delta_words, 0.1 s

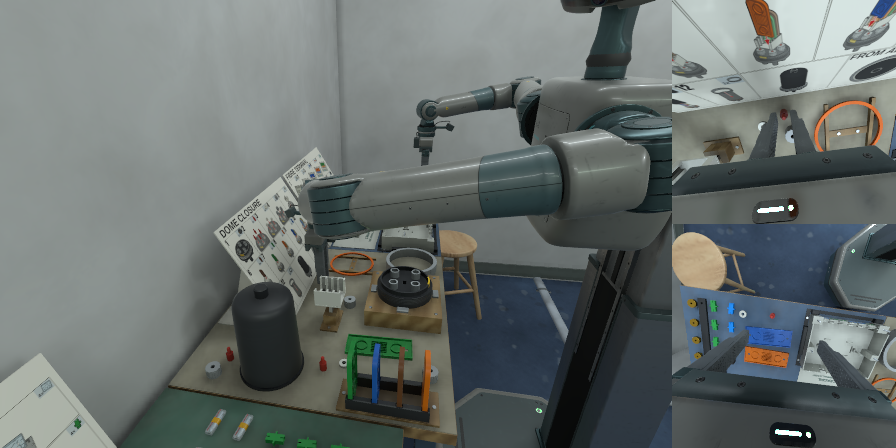R 328 432 1351, 0 100 0, -22 0 -98, 128. L -61 567 878, 1 100 1, 23 -1 97, 24. Base. Camera 601, -2 41 91, 100 4 0

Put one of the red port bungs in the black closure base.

R right 0 tipaway 0 L left 1 tipaway 0 close 24 B500500500
